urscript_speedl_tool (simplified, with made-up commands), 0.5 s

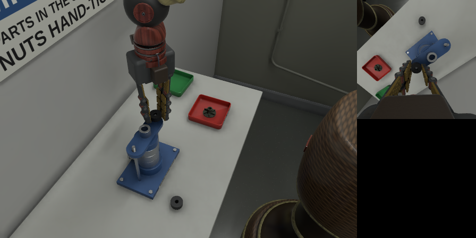R -58 497 485, -1 100 0, -87 -1 -50, 30. Camera 670, 0 73 68, 100 0 0

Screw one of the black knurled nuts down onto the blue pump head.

speedl(in_tool([0.001, 0.000, 0.000, -0.01, 0.00, 2.25]), a=5)
rq_move(203)
